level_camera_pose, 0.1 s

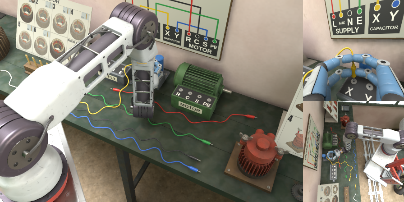R -29 869 949, 8 1 100, 100 1 -8, 0, tips 18 -7 132, 18 5 132, -18 11 131, -18 -11 130. Base. Camera 965, -2 76 65, 100 2 0
R493717487508501600600501492000t500500500i500500500m500500500r500500500 B500500500

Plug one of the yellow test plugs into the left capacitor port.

R493720487t500518484i500472475m500474480r500525482
